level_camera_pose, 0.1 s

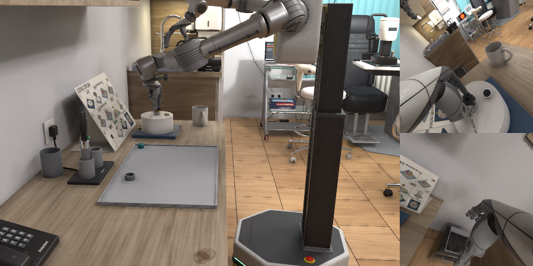R -116 195 2151, 0 100 0, -96 0 27, 104, tips 9 -10 133, 25 112 135, 7 113 135, -11 113 131. L -197 447 1831, 0 100 2, -14 2 -99, 14, tips 15 -28 133, 16 -70 135, 7 -47 70, -11 -45 61. Base. Camera 574, 0 30 95, 100 -1 0
R471549788500600500404500527104t500500500i500500500m500500500r500500500 L451612708500600502486502401014t500500500i500500500m500500500r500500500 B500500500

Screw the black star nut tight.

L450611708502600502452503412001t500495499i501507499m500500499
